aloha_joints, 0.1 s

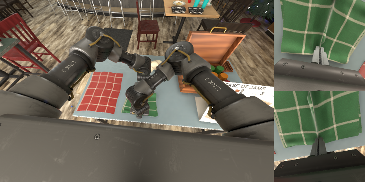R joints 83 -15 -123 115 -68 -24 39, 300 7 15, 12 1 -99, 0 -100 -1, 2. L joints 87 -6 -124 83 -55 8 0, 450 1 15, -12 0 -99, 0 100 0, 3. Torso joints 779. Base. Head 6 60. Camera 115 6 657, 50 5 -87, 10 -100 0
[1.524, -0.106, -2.172, 1.451, -0.967, 0.145, 0.008, 0.03, 1.449, -0.264, -2.154, 2.007, -1.178, -0.427, 0.687, 0.02, 0.779, 0.000, 0.000, 0.000, 0.098, 1.051]

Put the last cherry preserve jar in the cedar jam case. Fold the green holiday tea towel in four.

[1.527, -0.107, -2.171, 1.449, -0.971, 0.150, 0.007, 0.00, 1.452, -0.261, -2.151, 2.009, -1.178, -0.424, 0.686, 0.00, 0.778, 0.000, 0.000, 0.001, 0.095, 1.050]
